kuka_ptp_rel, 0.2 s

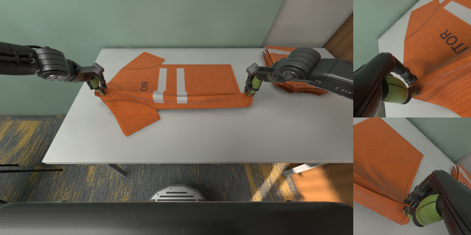R joints 95 67 -100 112 -119 59 -126, 508 -297 901, -1 0 -100, 100 1 -1, 0, tips 17 32 124, 21 49 125, 3 46 125, -12 47 121, -28 85 110. L joints -42 134 19 111 66 -29 73, 509 303 902, 0 0 -100, -100 1 0, 0, tips 17 -37 125, 22 -52 126, 9 -52 126, -13 -48 122, -28 -49 110. Torso joints 361. Base. Head 0 56. Camera 93 0 1318, 56 0 -83, 0 -100 0

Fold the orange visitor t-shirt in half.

R: GRIP(0.0)
L: PTP_REL {A1 0.14, A2 0.06, A3 -0.02, A4 0.03, A5 0.21, A6 -0.02, A7 -0.12}
